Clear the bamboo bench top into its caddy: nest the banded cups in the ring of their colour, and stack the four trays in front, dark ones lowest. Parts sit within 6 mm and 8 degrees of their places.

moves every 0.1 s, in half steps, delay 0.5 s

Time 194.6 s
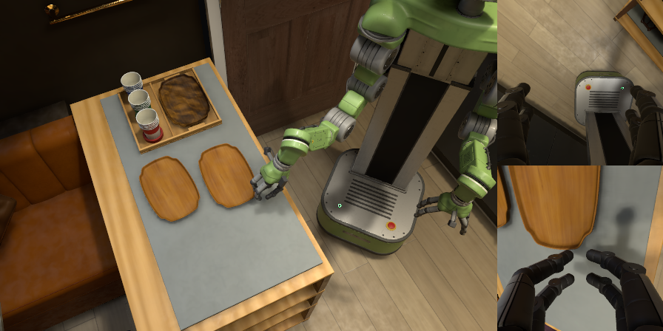C559 R506801407461591483583542536016t519484646i518516647m482516647r482484647e574786465 L654813387500600500410500543126t518574647i518426647m482426647r482574647e687777452

hold
B497498500
B488490500
B476480501
B466472501
B460467501
B458465500
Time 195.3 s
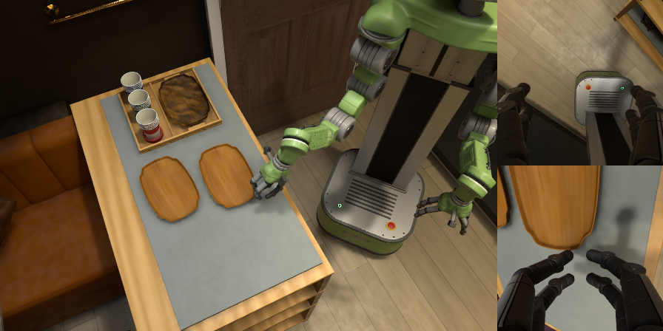C559 R506801408461591483583542536016t519484646i518516647m482516647r482484647e574786466 L654813387500600500410500543126t518574647i518426647m482426647r482574647e687777452

B461468501
R500502493 B469475501
B481485500
hold
hold
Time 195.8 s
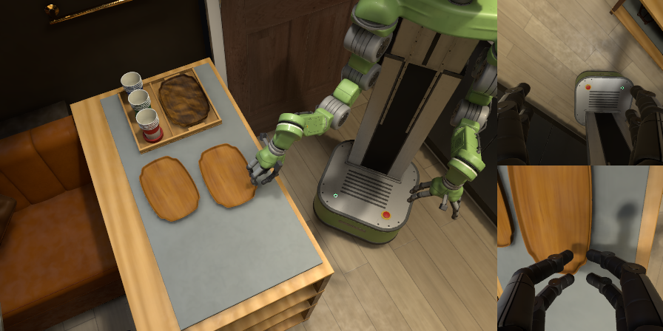C559 R502801425461591483583542536016t519484646i518516647m482516647r482484647e570786483 L650813404500600500410500543126t518574647i518426647m482426647r482574647e683776470

hold
hold
hold
hold
hold
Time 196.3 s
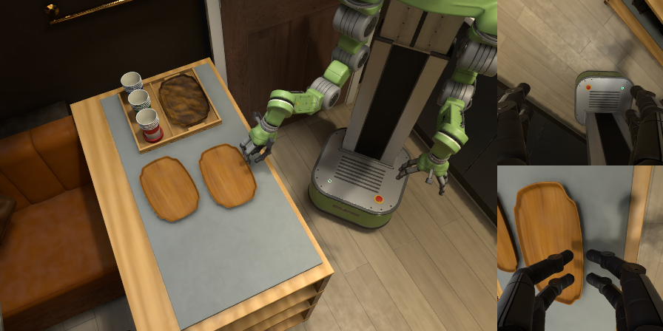C559 R498801443461591483583542536016t519484646i518516647m482516647r482484647e566786500 L646813423500600499410500543126t518574647i518426647m482426647r482574647e678777487

hold
hold
hold
R499514498
R495530496
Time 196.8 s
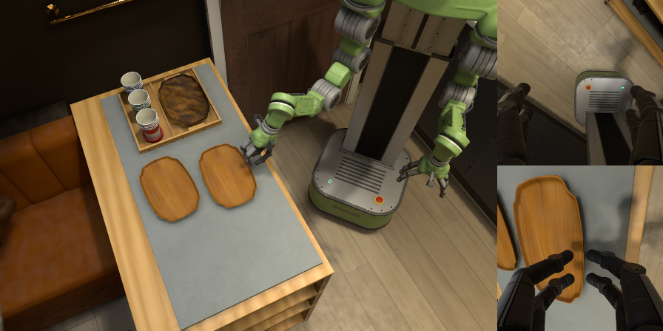C559 R498801442461591483583542536016t519484646i518516647m482516647r482484647e566786500 L646813422500600500410500543126t518574647i518426647m482426647r482574647e678777486

R492534495
R490530494
R489524497
R493518500
R497510499
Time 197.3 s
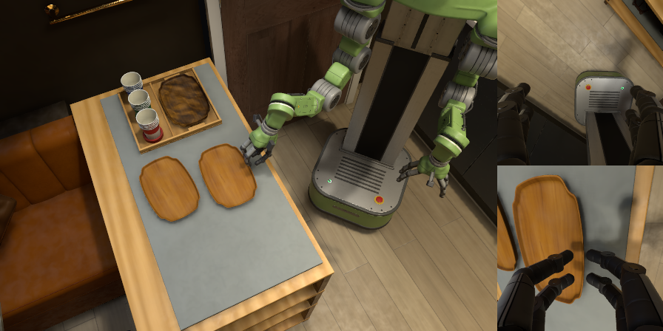C559 R498802441461591483583542536016t519484646i518516647m482516647r482484647e566787500 L646813421500600500410500543126t518574647i518426647m482426647r482574647e678777486

Rm500501500
Rm500501500
Rt500502500i500498500m500497500r500503500
Rt500504500i500496500m500496500r500505500
Rm500496500
